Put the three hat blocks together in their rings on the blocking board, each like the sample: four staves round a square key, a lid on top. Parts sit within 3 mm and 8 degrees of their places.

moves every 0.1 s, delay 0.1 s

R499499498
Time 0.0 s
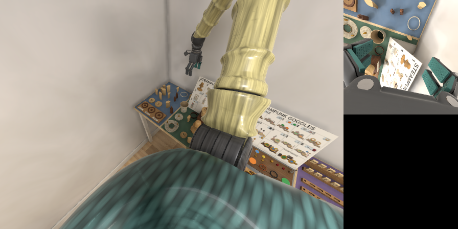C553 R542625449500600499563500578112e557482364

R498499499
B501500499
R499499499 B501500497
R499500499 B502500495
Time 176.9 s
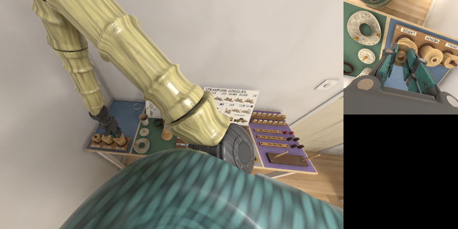C553 R406669337502600500400502509023e443497333

R446500506e489518505
R445502506e487522504
R446505506500500501500e485526503
R447508507e483529502
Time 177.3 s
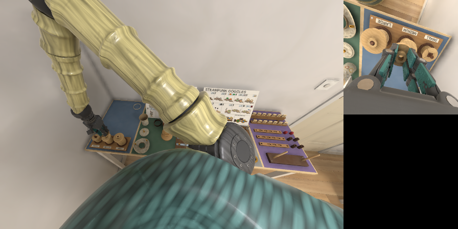C553 R383670340502600500400502510023e438505336

R450514506e481533501
R457519505500500501500e481535501
R472521503e485529500
R486519502e489521499
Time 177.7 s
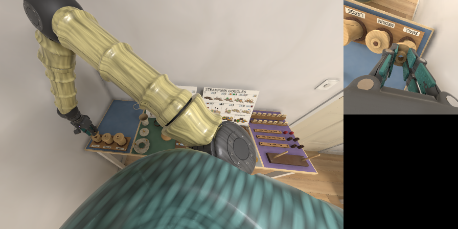C553 R362675343502600499400502510023e430519337

R496512501
hold
hold
R500503499
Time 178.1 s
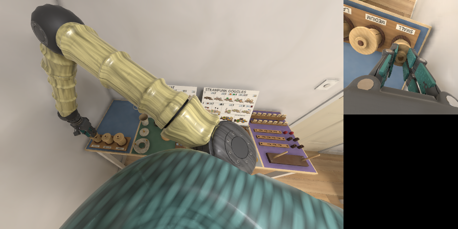C553 R358681343501600499400501510023e427525337

R500507499
R500508500
R500507500
R501507500
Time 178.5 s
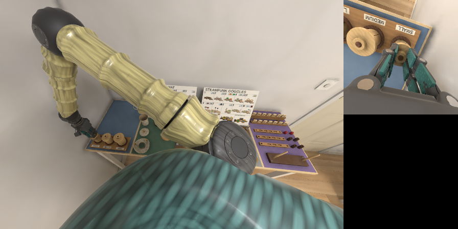C553 R358683343501600499400501510023e427527337

R501508500
R500509500
R500509500
R500509500
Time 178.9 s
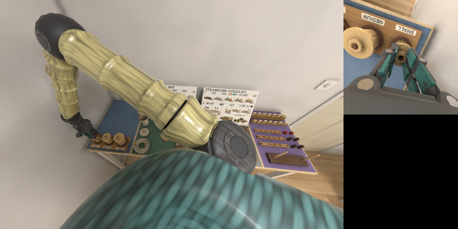C553 R358686343501600499400501510023e426530337

R500507500
R500504500
hold
hold
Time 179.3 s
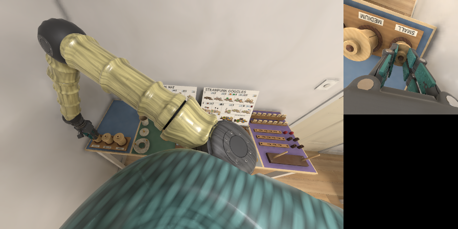C553 R358689343501600499400501510023e425532337

R500500500
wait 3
R500500500500500500515
R500500500500500500506
hold
hold
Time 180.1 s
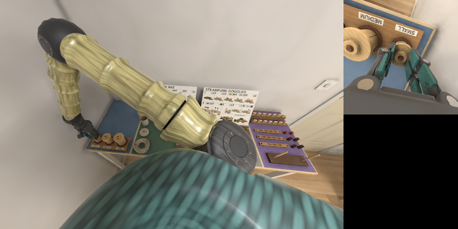C553 R358689343501600499400501510037e425532337

hold
hold
R500497500
R500491499
R501482496
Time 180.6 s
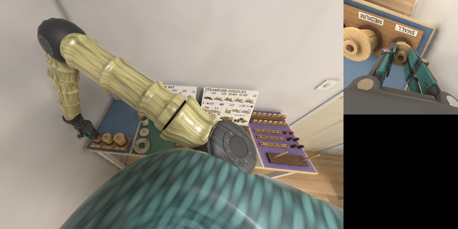C553 R358689343501600499400501510029e425531337

R502471489
R503465480
R504463470
R505466464
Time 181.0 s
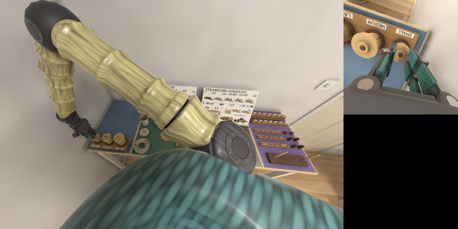C553 R358678339500600499400500510029e427521334

R504470464
R504476468500500499500
R502483475
R501490484
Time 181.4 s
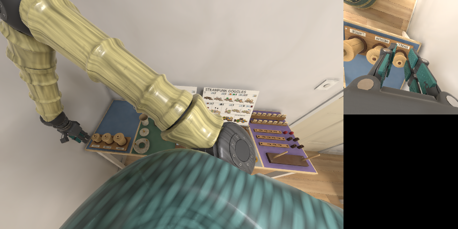C553 R360665324500600500400500510029e429508324

R500495493
hold
R500500500500500500500
hold
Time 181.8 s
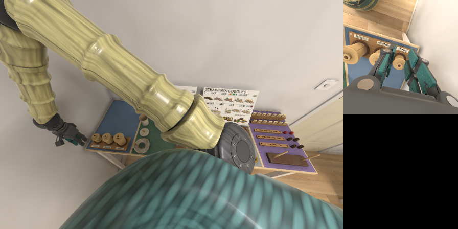C553 R361662320501600500400501510029e429505321

hold
hold
hold
hold
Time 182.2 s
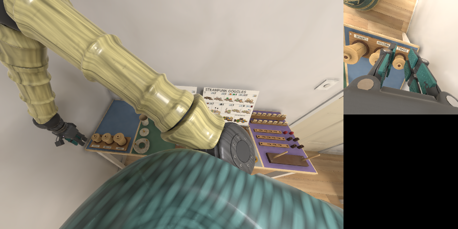C553 R360662320501600500400501510029e429505321

hold
hold
hold
hold
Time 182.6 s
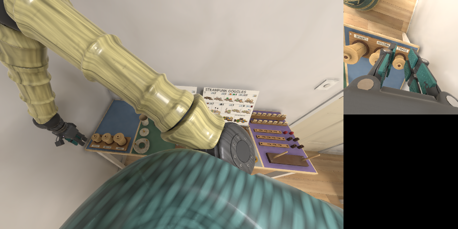C553 R360662320501600500400501510029e429505321

hold
hold
hold
hold
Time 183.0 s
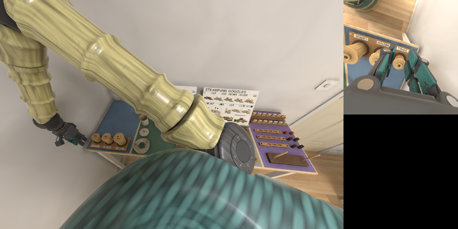C553 R360662320501600500400501510029e429505321

done
